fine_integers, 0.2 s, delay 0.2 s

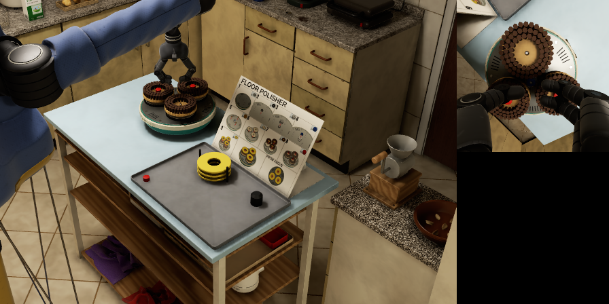R 898 -103 193, 0 0 -100, -53 85 0, 26, tips 0 -25 159, 15 23 160, -15 24 160. Base. Camera -885 -1337 1393, 71 40 -58, 49 -87 1
89760,-10309,19289,-8728,30170,-40,2637,0,-2544,15858,1517,2333,16046,-1517,2354,16032,0,0,0

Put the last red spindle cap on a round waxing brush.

85806,-11607,18506,-13217,28534,-77,2590,0,-2551,15860,1517,2320,16062,-1517,2397,16054,2,0,2
